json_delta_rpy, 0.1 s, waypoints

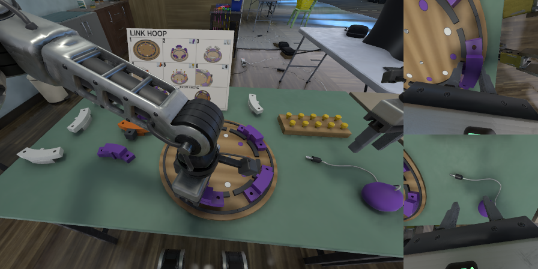R 360 -391 132, 0 -1 -100, 15 -99 1, 54. L 267 13 65, 1 0 -100, -93 37 0, 35. Base. Head 2 47. Camera 119 2 417, 68 2 -73, 3 -100 0

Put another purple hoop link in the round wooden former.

{"right": {"position": {"x": 0.0, "y": 0.0, "z": -0.1}, "rotation": {"roll": 0.2, "pitch": 0.2, "yaw": 0.5}}, "left": {"position": {"x": 0.6, "y": 0.3, "z": -6.9}, "rotation": {"roll": -0.2, "pitch": 0.1, "yaw": 0.4}, "grip": 0.00}, "base": {"forward": 0.5, "left": -0.1, "turn_left": 0.0}, "head": {"pan": -0.1, "tilt": 0.0}}
